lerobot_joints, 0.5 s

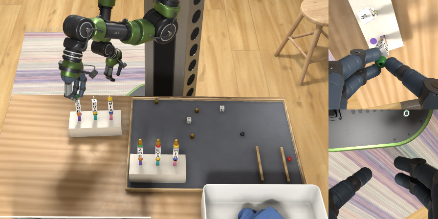R joints -20 -12 37 14 -64 10, 73 -199 505, 0 0 -100, 100 0 0, 27, tips 0 -23 145, 12 22 147, -12 22 147. L joints -13 15 104 -19 -84 -153, 591 143 989, 0 -1 -100, 95 31 0, 4, tips 0 11 145, 12 -11 146, -12 -10 146. Torso joints 684. Base. Camera 1283 1043 2102, -54 -42 -73, -63 78 2
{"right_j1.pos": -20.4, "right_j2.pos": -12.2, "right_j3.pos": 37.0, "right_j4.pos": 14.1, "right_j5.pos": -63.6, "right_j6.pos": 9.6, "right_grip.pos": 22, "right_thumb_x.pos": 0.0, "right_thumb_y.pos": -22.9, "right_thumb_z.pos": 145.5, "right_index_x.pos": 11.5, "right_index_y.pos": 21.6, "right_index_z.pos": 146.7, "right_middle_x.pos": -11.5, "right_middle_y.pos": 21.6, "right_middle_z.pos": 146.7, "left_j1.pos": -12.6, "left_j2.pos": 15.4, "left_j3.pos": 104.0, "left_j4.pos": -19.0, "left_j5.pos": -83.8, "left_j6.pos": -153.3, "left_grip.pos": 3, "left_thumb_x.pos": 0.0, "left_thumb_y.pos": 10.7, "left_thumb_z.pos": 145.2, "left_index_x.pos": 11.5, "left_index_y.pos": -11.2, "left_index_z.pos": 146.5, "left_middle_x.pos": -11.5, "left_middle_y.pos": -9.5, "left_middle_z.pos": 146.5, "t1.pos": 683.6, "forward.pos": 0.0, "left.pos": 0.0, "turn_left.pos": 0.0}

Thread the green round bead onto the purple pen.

{"right_j1.pos": -20.4, "right_j2.pos": -12.2, "right_j3.pos": 37.0, "right_j4.pos": 14.0, "right_j5.pos": -63.6, "right_j6.pos": 9.6, "right_grip.pos": 22, "right_thumb_x.pos": 0.0, "right_thumb_y.pos": -23.1, "right_thumb_z.pos": 145.6, "right_index_x.pos": 11.5, "right_index_y.pos": 21.2, "right_index_z.pos": 147.1, "right_middle_x.pos": -11.5, "right_middle_y.pos": 21.2, "right_middle_z.pos": 147.1, "left_j1.pos": -12.5, "left_j2.pos": 15.1, "left_j3.pos": 102.5, "left_j4.pos": -19.0, "left_j5.pos": -82.1, "left_j6.pos": -152.8, "left_grip.pos": 0, "left_thumb_x.pos": 0.0, "left_thumb_y.pos": 4.7, "left_thumb_z.pos": 143.0, "left_index_x.pos": 11.5, "left_index_y.pos": -6.8, "left_index_z.pos": 145.0, "left_middle_x.pos": -11.5, "left_middle_y.pos": -4.0, "left_middle_z.pos": 144.1, "t1.pos": 683.5, "forward.pos": -0.1, "left.pos": -0.2, "turn_left.pos": 0.0}
